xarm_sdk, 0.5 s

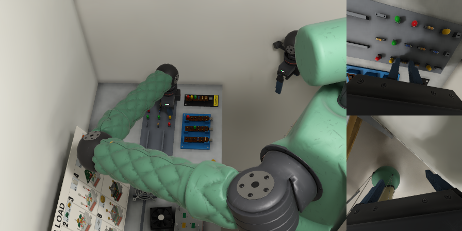R 424 -465 978, 1 1 -100, 1 -100 -1, 110. L 734 -120 876, 0 0 -100, 62 -78 0, 24. Base. Camera -105 630 2359, 44 -40 -80, -73 -68 -6
right.set_servo_cartesian([424.2, -464.8, 978.2, -179.5, -0.5, 0.6])
right.set_gripper_position(850)
left.set_servo_cartesian([734.2, -120.0, 876.4, -179.8, 0.1, 38.3])
left.set_gripper_position(182)
base.move(0.0, 0.0, 0.0)

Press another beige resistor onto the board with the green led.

right.set_servo_cartesian([424.4, -464.9, 978.0, -179.4, -0.5, 0.6])
left.set_servo_cartesian([734.6, -119.8, 876.0, -180.0, 0.2, 38.3])
left.set_gripper_position(70)
